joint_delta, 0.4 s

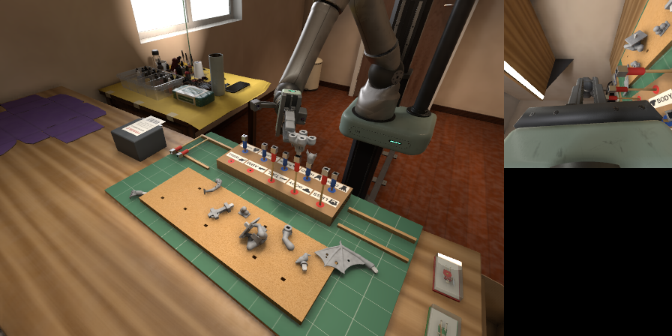R joints 32 33 10 116 -59 -69 -72, 650 -80 194, 88 48 2, 6 -7 -100, 16. Torso joints 449. Base. Camera 1122 138 491, -66 -44 -61, -56 83 0

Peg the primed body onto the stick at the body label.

R499513499500502493488494 B500500500
